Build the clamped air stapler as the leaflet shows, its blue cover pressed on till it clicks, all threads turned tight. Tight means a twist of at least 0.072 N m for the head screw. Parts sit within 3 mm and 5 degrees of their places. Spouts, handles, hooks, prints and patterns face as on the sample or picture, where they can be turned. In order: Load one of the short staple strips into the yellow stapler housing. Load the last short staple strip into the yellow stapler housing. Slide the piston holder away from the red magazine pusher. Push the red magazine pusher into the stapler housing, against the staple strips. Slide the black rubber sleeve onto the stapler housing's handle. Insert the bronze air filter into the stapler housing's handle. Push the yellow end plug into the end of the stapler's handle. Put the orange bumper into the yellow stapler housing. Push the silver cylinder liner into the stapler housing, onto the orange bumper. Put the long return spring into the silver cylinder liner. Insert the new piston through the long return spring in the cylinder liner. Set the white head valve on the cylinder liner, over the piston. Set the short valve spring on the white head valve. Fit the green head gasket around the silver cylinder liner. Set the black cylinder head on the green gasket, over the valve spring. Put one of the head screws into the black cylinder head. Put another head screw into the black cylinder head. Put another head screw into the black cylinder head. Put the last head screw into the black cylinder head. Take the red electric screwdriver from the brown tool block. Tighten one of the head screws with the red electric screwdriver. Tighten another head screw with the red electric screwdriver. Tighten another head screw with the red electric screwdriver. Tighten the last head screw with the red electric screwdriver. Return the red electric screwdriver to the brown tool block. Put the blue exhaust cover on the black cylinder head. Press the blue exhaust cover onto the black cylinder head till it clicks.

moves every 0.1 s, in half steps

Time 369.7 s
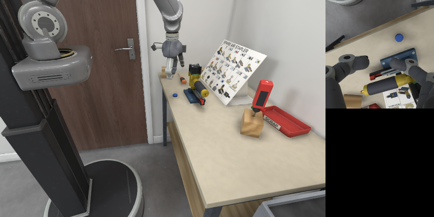C533 R513581455502600503525496597036t500469658i530625656m500528660r470625656e450436439

R517576571500468500500e549558547
R519570564500472500500e545556542
R520560555502476499500e539552532
R517544538502482499500
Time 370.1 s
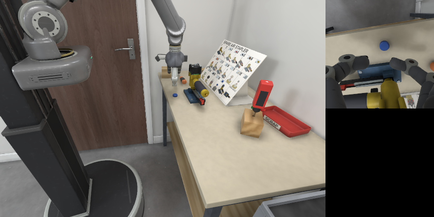C533 R516595468500600503505497600036t500469658i530625656m500528660r470625656e460449449

R510528524502490499500
R505512513502496499500
hold
hold
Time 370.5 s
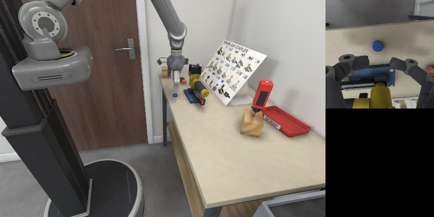C533 R518601473500600503498497600036t500469658i530625657m500528660r470625656e463452450

hold
R500518500
R500536500
R499548498
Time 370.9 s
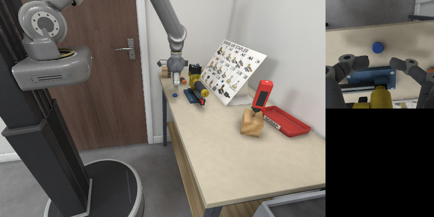C533 R518605473500600504498496600036t500469658i530625657m500528660r470625656e465455451

R499550498
R499544498
R500532500
R500524500
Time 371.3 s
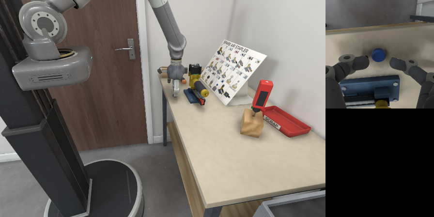C533 R518614473500600503498497600036t500469658i530625656m500528660r470625656e469461452

R500520500
R500512500
R500504500
hold
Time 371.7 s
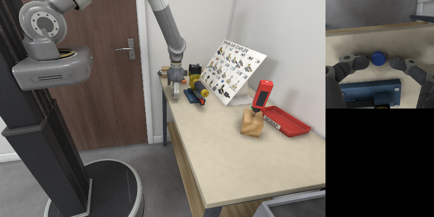C533 R518617473500600504498496600036t500469658i530625656m500528660r470625656e470463453

hold
Rt500505500m500495500
hold
Rt500505500m500495500
Rt500504500m500495500
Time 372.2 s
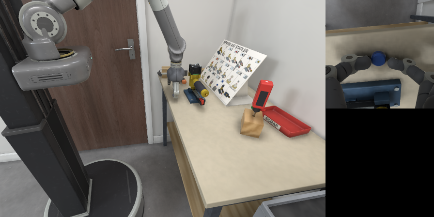C533 R518617473500600504498496600028t500473658i530625656m500524660r470625656e470463453

Rm500495500
Rt500503500m500495500
Rt500503499m500495500
Rt500500499i500499501m500498499r500499501
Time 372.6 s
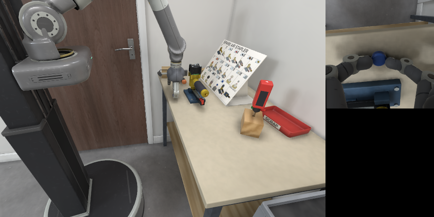C533 R518617473500600504498496600022t500475659i530625656m500520661r470625656e470463453

Ri500494505m500497498r500494505
Rt500502499i500493506m500496498r500493506
Rt500503499i500493506r500493506
Ri500492506r500492506
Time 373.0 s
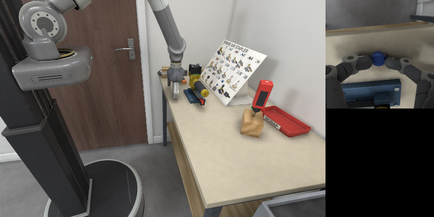C533 R518617473500600504498496600022t500475658i530619662m500519660r470619662e470463453

hold
hold
R500488500t500509496i500498501m500487494r500498501
R500474500t500518491i500497502m500473484r500497502
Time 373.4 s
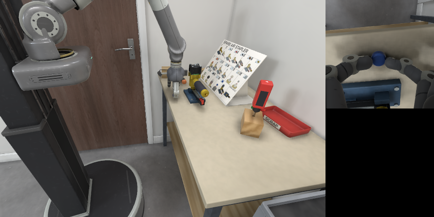C533 R518616473500600504498496600022t500475658i530613666m500520660r470613666e470462453

R500458500t500526484i500493504m500462471r500493504
R502442499t500528482i500492505m500460469r500492505
R509422501500502500500t500530480i500492505m500460469r500492505e463454493
R513406501500504500500t500531478i500492504r500492505
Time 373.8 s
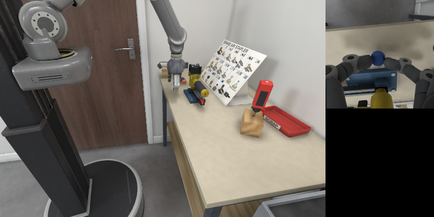C533 R519604473501600504498496600020t500474661i530605671m500517660r470605671e464454451

R520398503498504501500i500491504r500491504
R527396502498506501500t500531476i500493504m500462470
R536396503498506501500r500495502
R543398505500506500500
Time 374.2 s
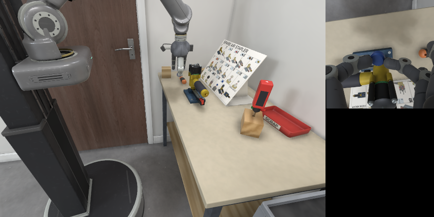C533 R525581474501600503502497600020t500474661i530597676m500517659r470596675e456444446

R554406506500506500500
R566420508498506501500
R577452510498506501500
R577484510498506501500i500499500m500462471e539540517
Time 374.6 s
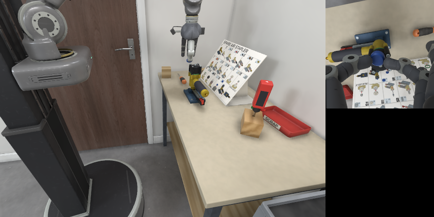C533 R538564475501600503507497600020t500474661i530596676m500517659r470595676e457444445

R550514506500504500500e533536517
R519528505
R504520500
hold
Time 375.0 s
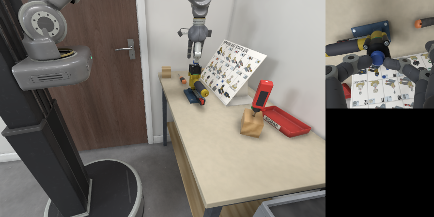C533 R545567477501600503508497600020t500474661i530595676m500517659r470595676e462450447

Rt500532474m500462472
R499500498500502500500
hold
R500500500
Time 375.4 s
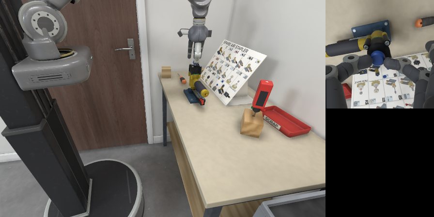C533 R545567476501600503509497600020t500474661i530595676m500517660r470595676e462450447

hold
R499500503496500500500
R499500503489500500500
R500500504486500501500m500462473
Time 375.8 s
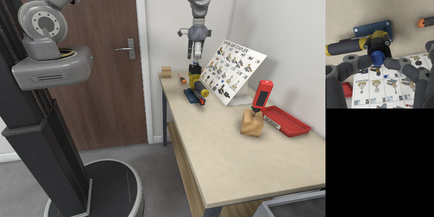C533 R545567476501600499509501600020t500474661i530595676m500517660r470595676e462451449

R500502504486500501500
R501500504486500501500
R501500502487500501500
R500502504487500501500
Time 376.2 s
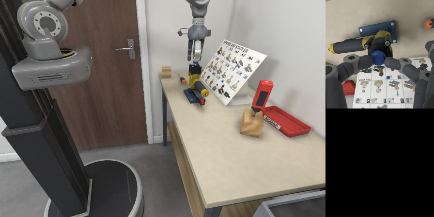C533 R545567477500599488509512599020t500476660i530595676m500519662r470595676e462455454

R499502503489500500500t500530475m500460470
R500500500494500500500
R500498500t500528477m500458465
Rt500526481m500456462
